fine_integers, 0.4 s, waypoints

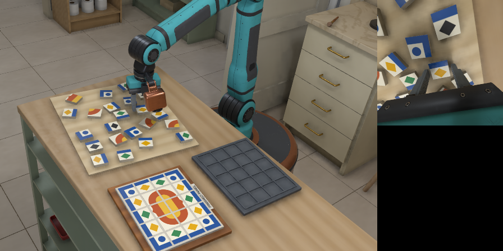R 632 -21 889, 0 0 -100, -91 41 0, 53. Camera 1524 989 1824, -60 -53 -60, -71 70 9
63218,-2083,88882,-16998,26375,24,5332

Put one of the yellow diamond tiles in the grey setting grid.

63242,-2078,88996,-17115,26299,46,3532
